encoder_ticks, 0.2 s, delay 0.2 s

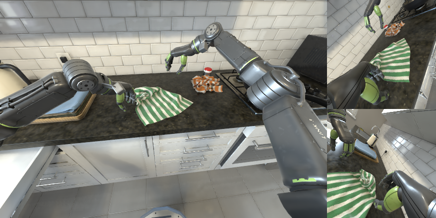R joints 98 22 -75 41 118 -69 -48, 669 -107 1109, 14 24 -96, 41 87 27, 36, tips 15 21 125, 21 73 126, 4 72 125, -12 73 122, -28 75 110. L joints 84 45 -67 112 69 -75 36, 506 110 1032, 7 -4 -100, -86 50 -8, 36, tips 15 -22 124, 21 -72 126, 4 -73 125, -13 -73 122, -28 -75 110. Torso joints 382. Base. Head -5 42. Camera 107 -7 1358, 74 -7 -67, -9 -100 0
3161,2299,1195,2514,3392,1264,1502,36,15,21,125,21,73,126,4,72,125,-12,73,122,-28,75,110,3003,2556,1286,3319,2828,1197,2453,36,15,-22,124,21,-72,126,4,-73,125,-13,-73,122,-28,-75,110,382,0,0,2048,1991,2526

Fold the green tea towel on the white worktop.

3119,2314,1197,2474,3377,1170,1386,37,15,21,125,21,73,125,4,72,125,-12,72,121,-28,75,110,2990,2491,1257,3298,2784,1186,2492,35,15,-22,124,21,-72,126,4,-73,126,-13,-73,122,-28,-75,110,382,0,0,2048,1989,2527
